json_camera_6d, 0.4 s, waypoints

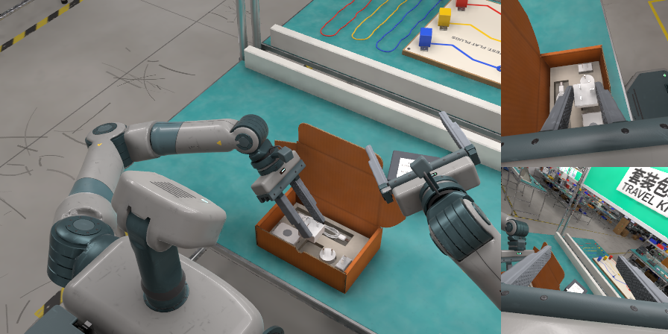R 277 -52 1210, -10 -55 83, 89 -42 -17, 128. L 141 133 1573, 55 79 25, -59 59 -55, 43. Base. Camera 1317, -5 -71 -71
{"right": {"position": [0.277, -0.052, 1.210], "rotation": [-0.438, -0.724, -0.533, 0.893, -0.417, -0.167], "gripper": 0.128}, "left": {"position": [0.141, 0.133, 1.573], "rotation": [0.583, -0.156, -0.797, -0.593, 0.588, -0.549], "gripper": 0.043}, "base": [0.000, 0.000, 0.000]}

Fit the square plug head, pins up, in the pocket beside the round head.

{"right": {"position": [0.276, -0.053, 1.210], "rotation": [-0.439, -0.723, -0.533, 0.893, -0.418, -0.168], "gripper": 0.128}, "left": {"position": [0.140, 0.165, 1.599], "rotation": [0.583, -0.156, -0.798, -0.594, 0.589, -0.549], "gripper": 0.032}, "base": [0.000, 0.000, 0.000]}
